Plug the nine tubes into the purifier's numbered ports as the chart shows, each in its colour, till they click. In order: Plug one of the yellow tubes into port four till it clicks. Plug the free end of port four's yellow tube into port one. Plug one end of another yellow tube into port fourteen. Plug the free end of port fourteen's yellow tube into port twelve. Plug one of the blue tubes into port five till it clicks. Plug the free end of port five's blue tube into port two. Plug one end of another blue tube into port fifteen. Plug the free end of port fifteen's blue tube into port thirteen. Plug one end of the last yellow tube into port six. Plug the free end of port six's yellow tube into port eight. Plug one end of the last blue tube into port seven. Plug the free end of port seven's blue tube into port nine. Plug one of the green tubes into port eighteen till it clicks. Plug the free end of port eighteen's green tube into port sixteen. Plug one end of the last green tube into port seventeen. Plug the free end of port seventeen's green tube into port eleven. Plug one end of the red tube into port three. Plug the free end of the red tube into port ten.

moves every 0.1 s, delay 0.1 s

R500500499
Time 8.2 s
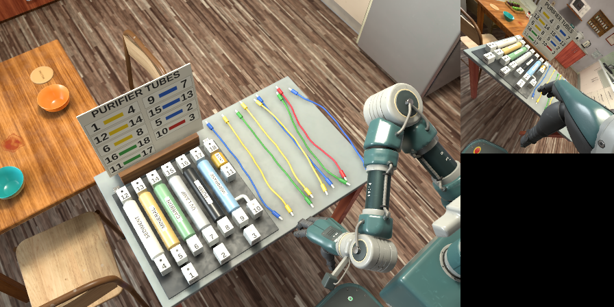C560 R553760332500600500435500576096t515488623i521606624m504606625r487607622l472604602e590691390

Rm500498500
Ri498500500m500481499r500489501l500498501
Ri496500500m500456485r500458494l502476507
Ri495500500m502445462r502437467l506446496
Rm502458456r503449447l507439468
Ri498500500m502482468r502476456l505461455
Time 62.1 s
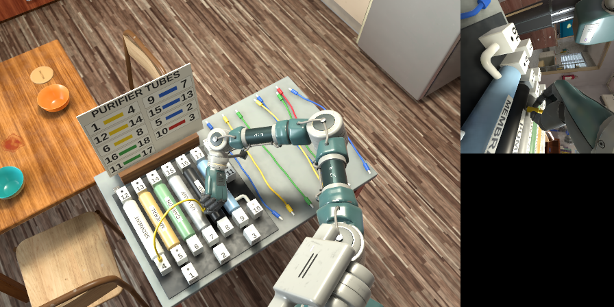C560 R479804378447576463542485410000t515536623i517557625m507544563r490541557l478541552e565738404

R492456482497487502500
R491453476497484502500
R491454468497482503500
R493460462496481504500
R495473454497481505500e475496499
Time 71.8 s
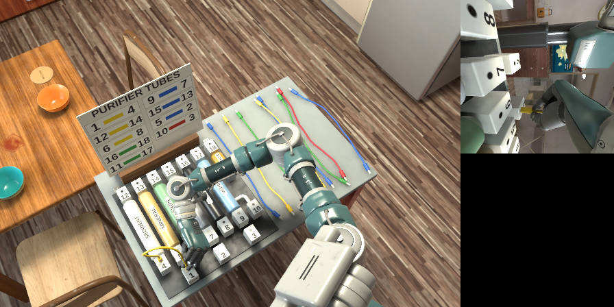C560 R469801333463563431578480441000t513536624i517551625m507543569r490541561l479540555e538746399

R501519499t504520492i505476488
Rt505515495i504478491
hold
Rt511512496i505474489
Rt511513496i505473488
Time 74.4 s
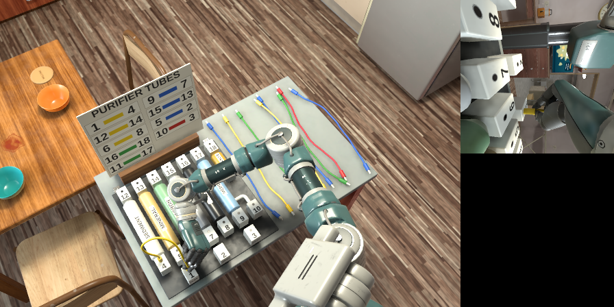C560 R469802332464563432578480440000t508540621i516555625m506543570r490541561l478540555e538747399

Rt510484503m500500502r500500502l501499504
R503496504502499501500t504496501i500501500m500500501r500500502l500500504
R505488511504498502500t500502500r500500502l500501504
R506481522507497503500t498505500r500500502
R505480532512495504500l500501501
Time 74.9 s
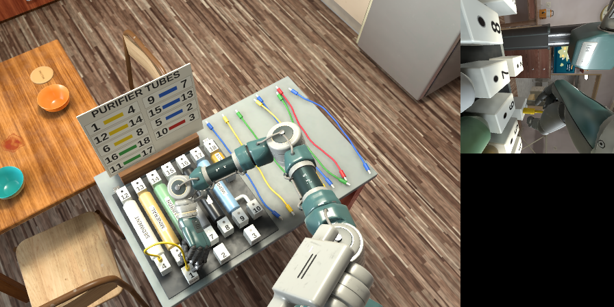C560 R470801335464565433579483441016t517525625i515568625m506543574r490541564l479538560e539745400

R502483537515493505500r500499501l500500499
R500488537517492505500l500500498
R499492536518493505500
R499495536519493505500e500480502
R500497536519493505500
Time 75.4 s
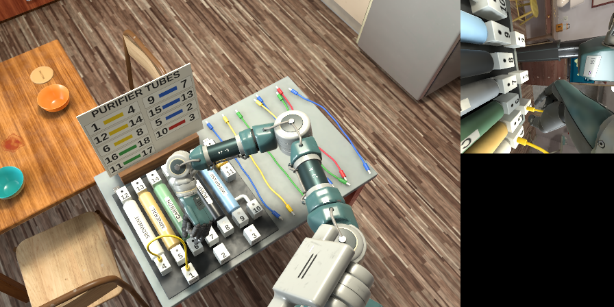C560 R471794356464578449586506449012t515528625i515566625m506543574r490540566l479539560e542733403

R501498536518493504500
R503499536518493503500
R504499537519493503500
R506500538520493502500
R507501539519493502500
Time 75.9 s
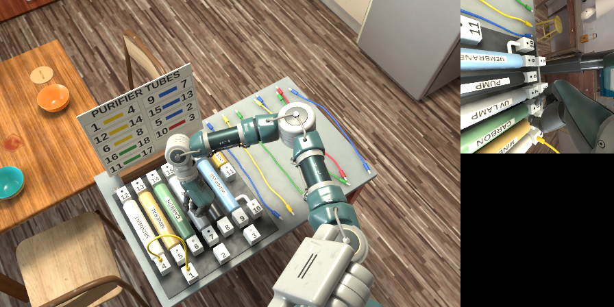C560 R472794376464589472590526466012t515528625i515566625m506543574r490540566l479539560e544727403

R508501540519493501500
R510501540519493501500
R511502541519493500500
R513502542519493500500e509492501
R514503544519493499500
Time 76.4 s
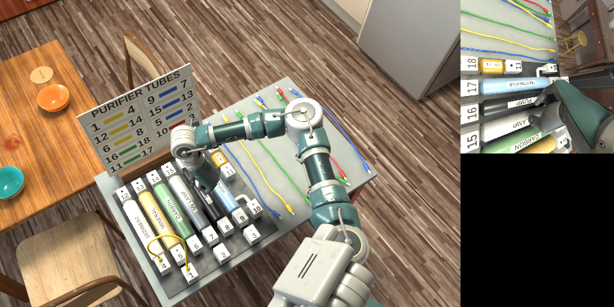C560 R477795398464593497593535487012t515528625i515566625m506543574r490540566l479539560e549724404

R514503544519493499500
R516504545519493498500
R517505545519493498500
R518505546519492497500
R519506546518492496500
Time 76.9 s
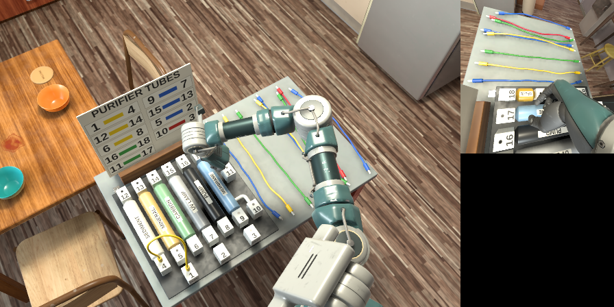C560 R484797422465591522594533510012t515528625i515566625m506543574r490540566l479539560e555723405

R519508547518491496500
R520510547518491495500e510502500
R519512547517490495500
R518513547517490494500
R516517545516490494500
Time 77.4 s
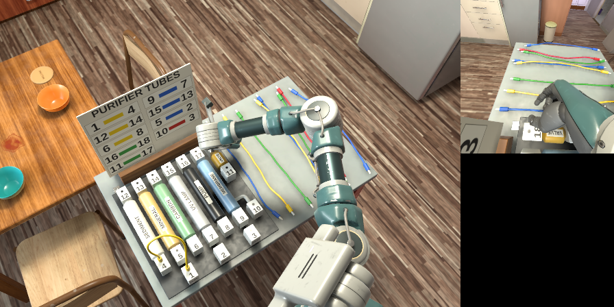C560 R494802448467584543592519534012t515528625i515566625m506543574r490540566l479539560e560725405

R513521543515490494500
R508523536512490494500
R503523527509492495500
R499518515506495497500
R499509505
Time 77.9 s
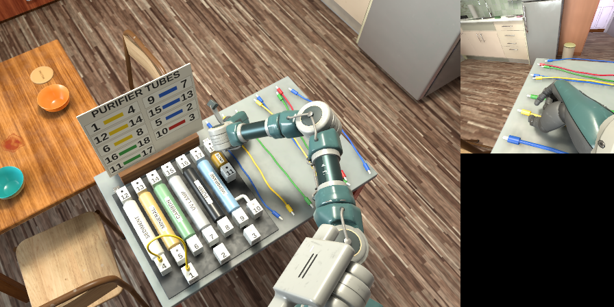C560 R498812467467577554586501550012t515528625i515566625m506543574r490540566l479539560e556731405

hold
hold
hold
hold
R497507502500501500500
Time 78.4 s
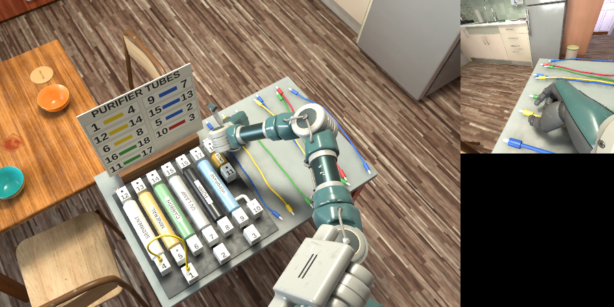C560 R498813468467577555586500551012t515528625i515566625m506543574r490540566l479539560e555731405

R495514505500502500500
R494516506
R496511505
R499507503
R500503501
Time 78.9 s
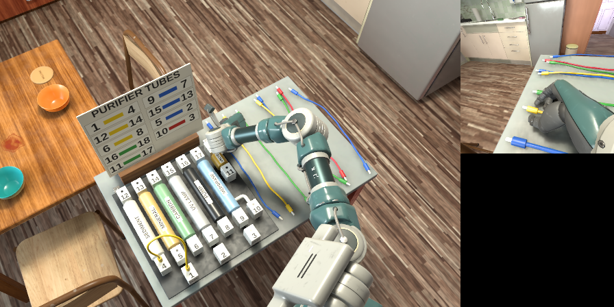C560 R495820471468577556587500549012t516528625i515566625m506543574r490540566l479539560e549735404

hold
hold
Rt498500499
Ri499499500
hold
Rt498500500
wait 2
Rt499504500i500495500
hold
Rt500505500i501494500
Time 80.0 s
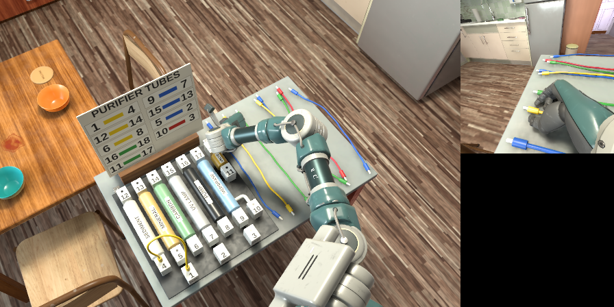C560 R496820471468576556587500549010t515529624i515565626m506543574r490540566l479539560e549736404

Rt500504500i501495500
Rt499504500
Rt500508498i501490497m500500499r500500499l500500499
Rt501518494i503481493m500500497r500500497l501500497
R501501499t501519493i503481492
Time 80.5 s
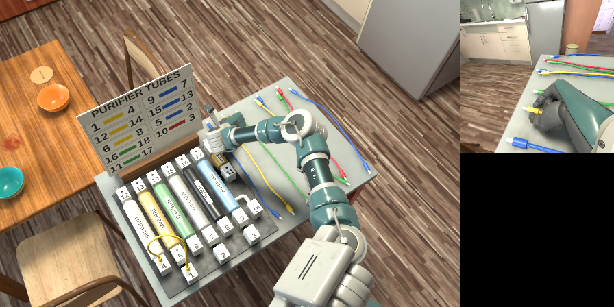C560 R495820471468576556587500550001t517534624i516557625m506543574r490540565l478539559e549736404

Rt499510497i501491497m500500497r500500497l501501497
Rt499509497m500500497r500500497l501501497
Ri501492498m500500497
Rt499508498i501493498m500500497r500500497l500500498
Rt499507498m500500497r500501497l500500498
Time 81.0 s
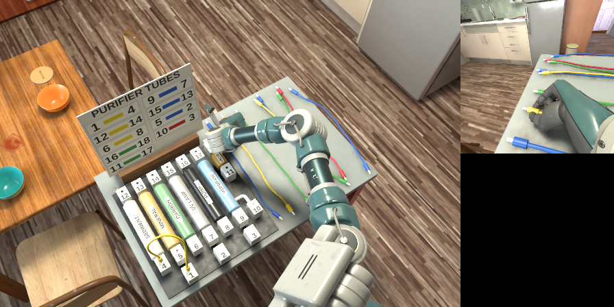C560 R495820471468576556587500549001t517534624i516556625m506543569r490540560l479540554e549736404

R501500499t499506498i501495498m500500497l500500498
Rt499505499i501497499m500500497l500501499
R500498500t499504499i501498499m500501499r499501500
R497498505500499500500t499505499i500497499m500501501l500500501
R490498515500498500500i500496499r500501501
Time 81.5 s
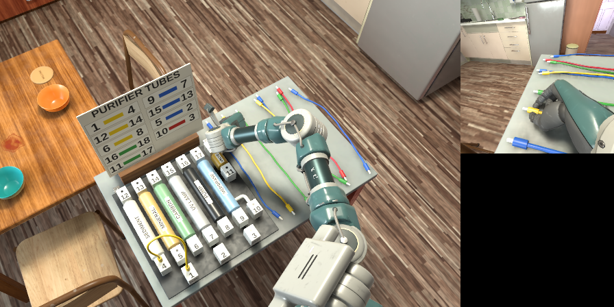C560 R495820472468577556587500550002t515534624i516557625m506544566r490541558l478541553e548736403

R485498522500496500500t500504499i500497499m500500501
R483498525500496500500r500500501
R487498521501497500500m500499501r500500501l501500501
R492499513501498500500
R497499506
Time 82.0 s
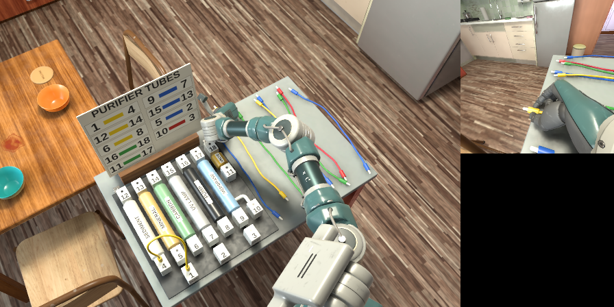C560 R488820483465577554584500554002t515534624i516558625m506544567r490542560l479540554e540740401

hold
R500499499t500502500i500498500
R500500498t499500500i500499500
Rt500499500i500501500
Rt500498500i500502500
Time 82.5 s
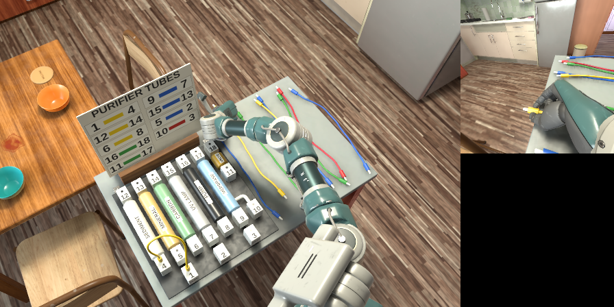C560 R487820484465576554584500555003t515533625i516558626m506543568r490542560l479540554e539740401

Rt500498500i500503500
Rt500497500
Rt500499500i499503500
Rt500499500m500500502r500499503l500500502
Rr500498503l500499504
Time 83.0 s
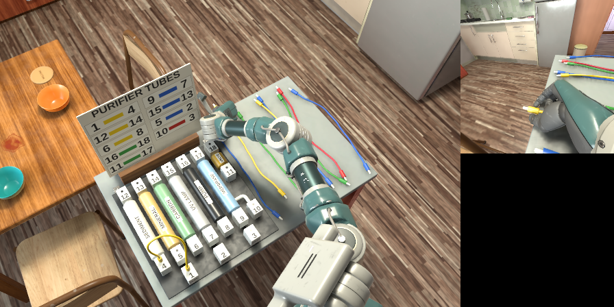C560 R487820484465577554584500555007t515531624i515562626m506544568r490541561l479540555e539740401

Rm500500502r500498503l500499504
Rm500500502r500500502
R501500498m500500502r500500502
Rm500500502r500500502l500500501
Rm500500502r500500502
Rm500500502
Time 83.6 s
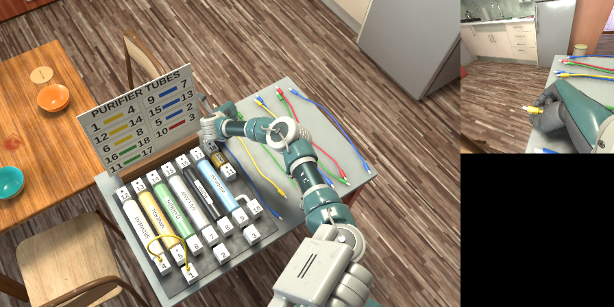C560 R488820484465577554584500555008t515530624i515563626m507543571r490540565l479539559e539740401

Rm500500502
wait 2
Rt500505500i501494500
hold
Rt500505500i501494500
Rt500501499i500497499
Rt501510497i502489496m500500499r500500499l500500499
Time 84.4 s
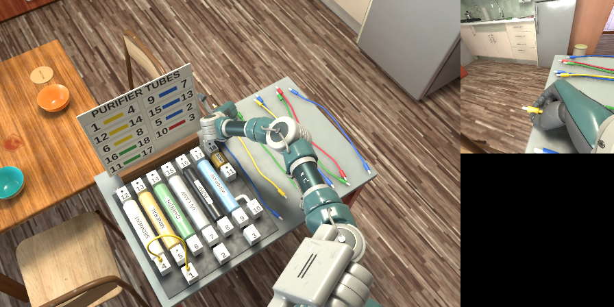C560 R488820484465576554584500555002t515534625i516559626m507543574r490540566l479539559e539740401

Rt502520493i503480492m500500497r500500497l501500497
Rt503526489i505476488
Ri505476489m500500497r500500497
Rt503526490m500500497r500500497l500500498
Rt503525490m500500497l500500498
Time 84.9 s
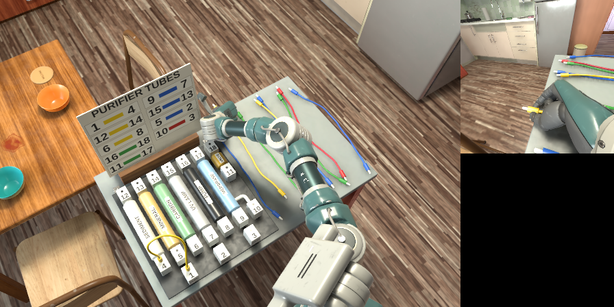C560 R488820484465576554584500555000t515535624i516557625m507543570r490540563l479539557e539740401

Rm500500497r500500497l500500498
Rm500500497r500500497l501501498
hold
R501498498m500500497r500501498l500501498
R502492496499502502500
R503484494497504504500e506488503
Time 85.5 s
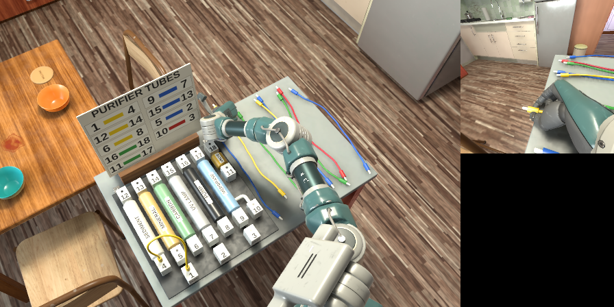C560 R488820483465577554584500555000t515535624i516557625m507544565r491540558l479541553e540740401

R505476490495507508500m500501498r499501499l500501499
R506472487493509511500
R507474484492510513500
R506476484491511514500r500501499l500500499
R505480484491511515500
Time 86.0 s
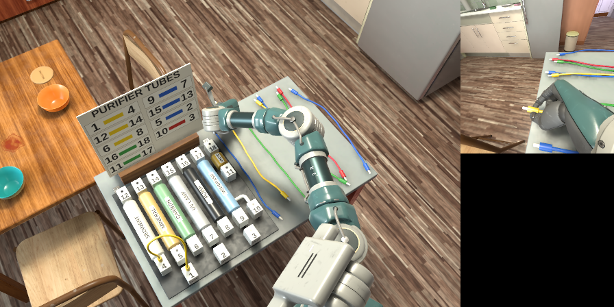C560 R490809478459576551589520541001t515535624i516557625m507545563r490541557l478542552e551730404

R504483485490511515500
R504486485490511514500
R504487485490510514500
R503488485490510514500
R503489485490510514500
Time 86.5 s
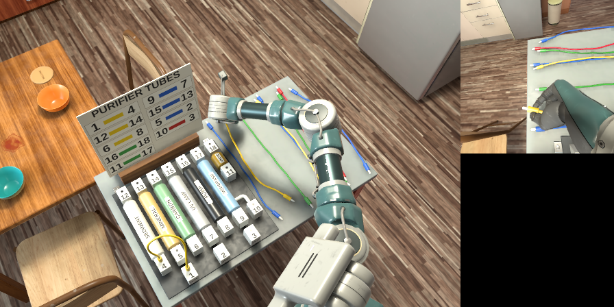C560 R491801471450572547586548519001t515535624i516557625m507545563r490542556l478541551e562727405

R502490485490510514500
R502491486490510514500
R502491486489510514500
R502492486489509514500
R501492486489509514500
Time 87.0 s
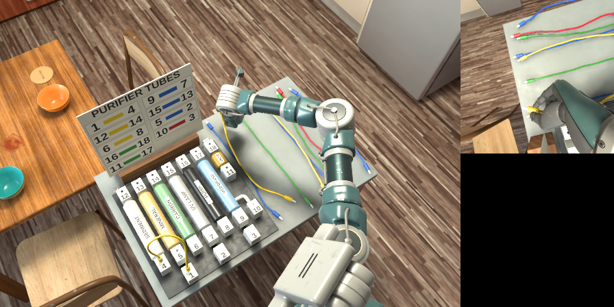C560 R492796464441567544573568493001t515535624i516557625m507545563r490542556l478541551e571727404

R500493486489509514500
R500493486488509514500
R500493486488509515500
R500494486488508514500
R499494486489508514500
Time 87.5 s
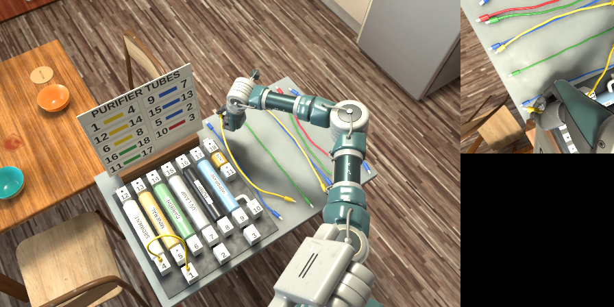C560 R491793458432560542551580468000t514535624i516557625m507545563r490542556l478541551e579727403

R498494487489508514500
R497494486488508514500
R498495486487507514500
R497495487487507514500
R497494487487507514500t505525490r500501499
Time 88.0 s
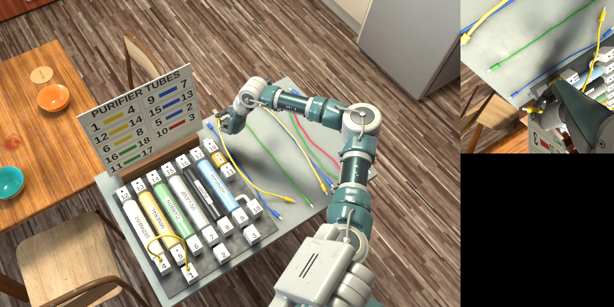C560 R490790451424551540525580446000t514535624i516557625m507545563r490542556l478541551e586728401

R496495486487507514500
R495494486487507514500t504525490i505475489
R494495486487506514500
R494494486487506514500
R493495486486506513500
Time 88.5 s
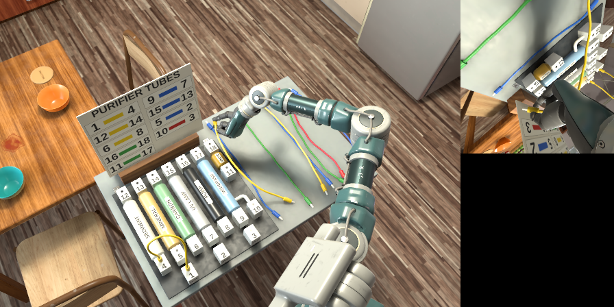C560 R487788445418541539499568427000t514535624i516557626m507545563r490543556l478541551e591728399

R492494486486506513500
R491494486486505513500
R490494485485505513500
R488493485484504512500
R486493484484504511500
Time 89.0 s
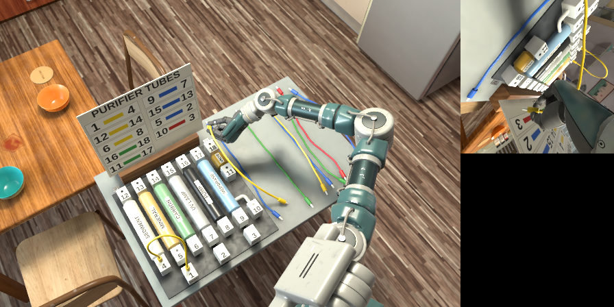C560 R482785439413532538478545413000t514535624i516557626m507545563r490543556l478541551e592729398

R485493484483504510500
R483493483483504509500
R480493482482504508500
R476493481481503506500e485501506
R474493480481503503500e482501506
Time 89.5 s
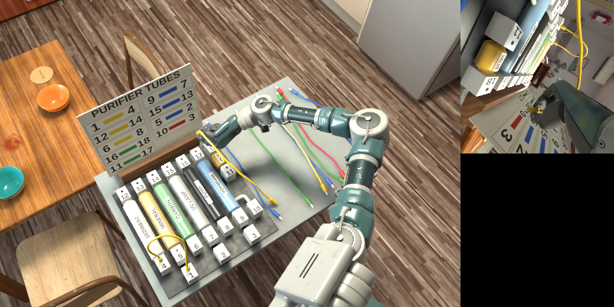C560 R473782431411530535467513406000t514536624i516557626m507545563r490543556l478541551e588731400

R470491480481503500500
R467494477481503496500
R463496476483503492500
R461500475485503488500
R460506475488504485500
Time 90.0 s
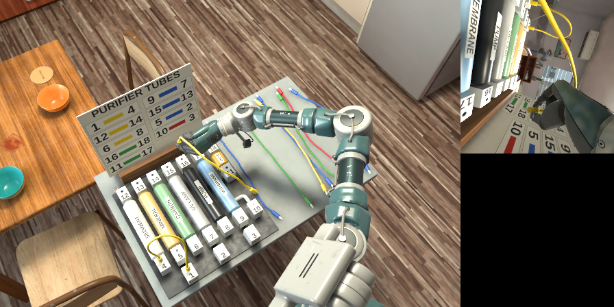C560 R457780420415545528462485409000t514536624i516557626m507545563r490543556l478541551e575731403

R459513475491504485500
R462524477494503488500
R468532480497501493500
R479534488
R487528494500500499500
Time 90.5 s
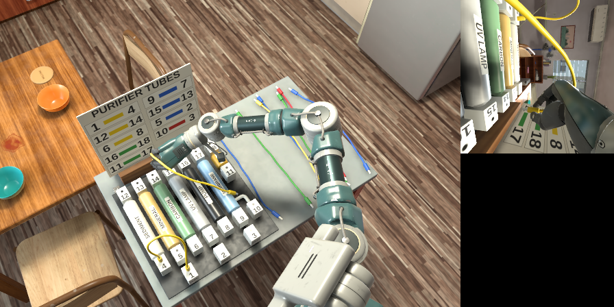C560 R438792409427564525455483413000t514536624i516557626m507545563r490543556l478541551e555733404

R495517498
hold
hold
hold
hold
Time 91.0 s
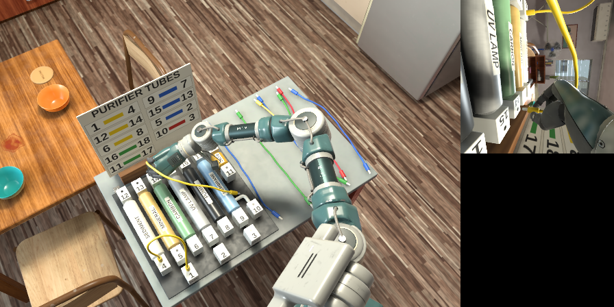C560 R436798409428564525455483413000t514536624i516557626m507545563r490543556l478541551e553735404

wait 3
R500503498503500500500
R500507498505500500500
R500509498504500500500
R501507499
R501505499
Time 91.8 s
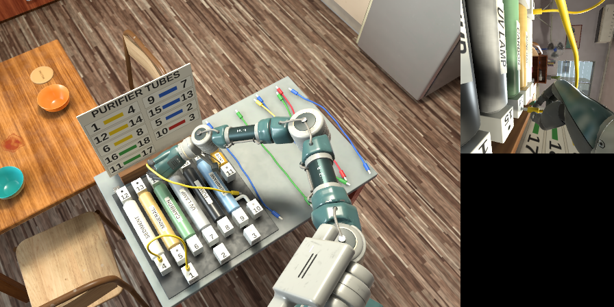C560 R436801409428563528455487412000t514536624i516557626m507545563r490543556l478541551e553737404

R500504498
R500503498
hold
hold
hold
hold
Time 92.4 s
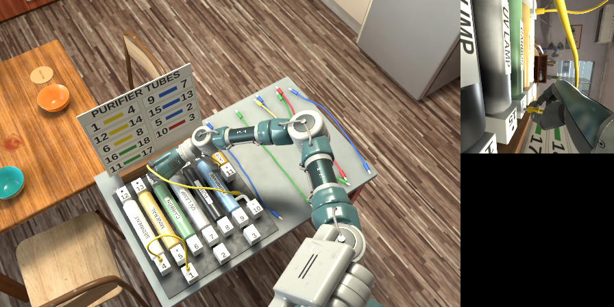C560 R436802409427563528455487412000t513536624i516557626m507545563r490543556l478541551e552738404

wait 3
R501504500t507536482i508464479r500500501
R502507500t508542476i510459473
R502510501i510458472r499500500
R502511502
R502511502501501500500t509541476
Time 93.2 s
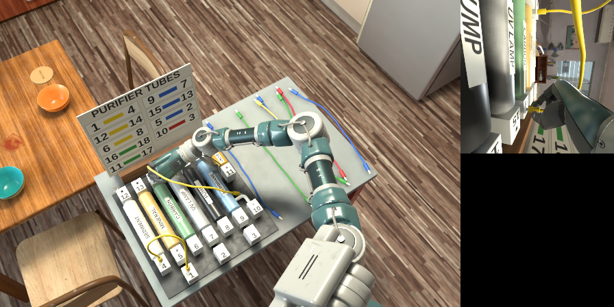C560 R436804409427563527455486412000t511539623i516559626m507545563r490543556l478541551e552739403

R503513502500501500500
R503515502500500500500
R502515502
R501514501
R501513501t513534479i511451470
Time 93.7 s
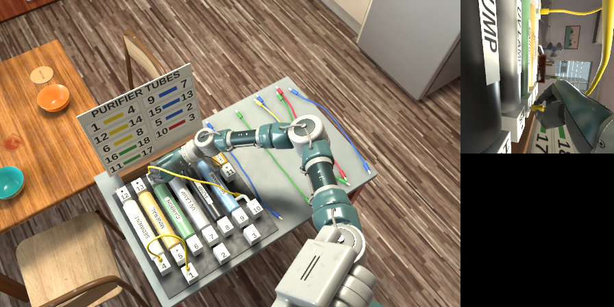C560 R437806410426561527455485412000t506545620i515563627m507545563r489543556l478541551e552742403

hold
hold
hold
R500504500t514531482i510453473
R500498499t513522490i508460480m500500502r500500502l500499501
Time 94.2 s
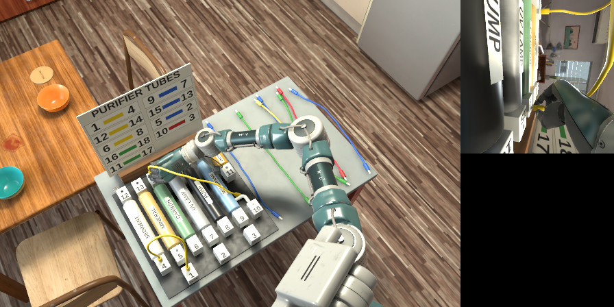C560 R437806410426561527455485412000t505545620i515564627m507545563r489543556l478541551e553742403

R500498499t510502499i503481493m500499504r500499504l501498505
Rt508488503i500498498m499499509r500499506l501497506
R501500500t508487504i499501499m499499506r500499504l501499507
Rt507489503
Rt503494501m500500502r500500502l500501504
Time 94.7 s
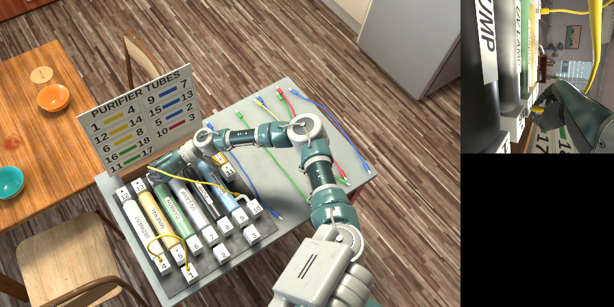C560 R437806410427562528455486412008t515531625i515565626m506543570r490541562l479539558e553741403

R500497498t500499500i500499499m500500502
R499493497m500500502r500500502l501500502
R498488495i501497499m500500502r500500502
R497484494i500497499m500500502r500499502
R497484494r501499502
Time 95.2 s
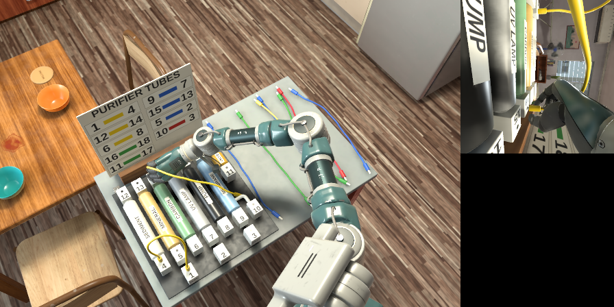C560 R436802409427562528455486412009t515530625i515564625m506543573r490541565l479539561e553739404

R497488496r501499502
hold
Ri500500501l500500499
Rt500503500
Rt500506500i500497501r499500499
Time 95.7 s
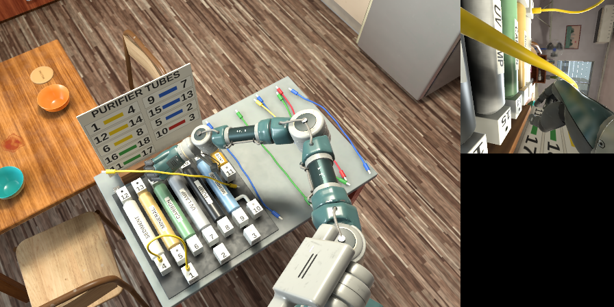C560 R435800409427562528455486412008t515530625i515563625m506543574r491540567l479539560e553737404

Ri501495500
R501499498t500505500i501494500
Rt500505500i501494500
Rt499505500i500494500
Rt499505500i500494500
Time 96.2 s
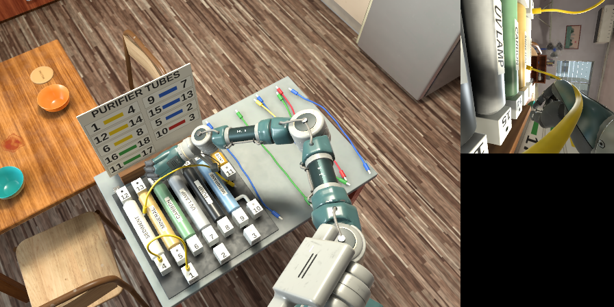C560 R435800408427562528455486412000t515538625i516556626m506543574r490540566l479539560e553737404

Rt500502499i500496499
Rt501513495i502486495m500500499r500501499l500500499
Rt504528487i506472486m500500497r500500497l500500497
Rt504532484i506468483l501500497
Rt503524490i504477489m500500497r500500497l501501497
Rt503514494i503486494m500500497r500500497l501501497
